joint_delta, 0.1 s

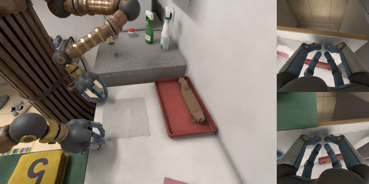R joints 85 72 -100 131 72 -67 -24, 557 -293 853, 30 35 -89, 28 86 43, 20, tips 0 -20 179, 20 0 178, 0 20 178, -20 0 179. L joints 5 92 -114 137 51 -95 116, 445 -66 853, 53 1 -85, -79 34 -50, 21, tips 0 20 178, 20 0 179, 0 -20 179, -20 0 179. Torso joints 252. Base. Camera 834 -444 1419, -26 62 -74, 94 33 -5

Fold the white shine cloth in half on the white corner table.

R490512505500506485510507t500494500i506500500m500506500r495500500 L504499506505508501499507t500505500i505500500m500494500r494500500 B500500500
